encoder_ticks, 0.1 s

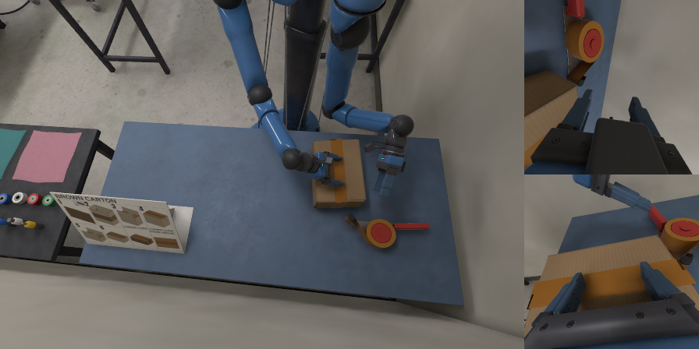R joints -50 36 66 53 -78 113, 356 380 122, -38 75 -54, 89 45 0, 94. L joints 66 0 132 46 -86 57, 392 527 198, 86 18 -47, 44 18 88, 65. Torso joints 619. Base. Camera 782 330 1067, -28 -21 -94, -47 88 -6
1481,2456,2802,2646,1163,3337,94,2802,2047,3547,2573,1068,2698,65,619,0,0,2048

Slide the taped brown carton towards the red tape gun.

1474,2456,2790,2641,1172,3336,94,2803,2049,3543,2573,1069,2697,65,618,0,0,2048
